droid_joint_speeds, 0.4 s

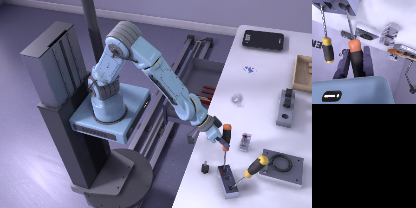R joints 32 30 23 119 7 -16 -50, 623 -117 305, 74 -4 -67, -35 83 -44, 30. Torso joints 498. Base. Camera 719 -892 1253, -30 65 -70, 93 36 -7

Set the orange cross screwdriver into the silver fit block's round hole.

[-0.03, -0.01, -0.02, 0.04, 0.03, -0.04, 0.01, 0.25, 0.000, 0.000, 0.000, 0.000]
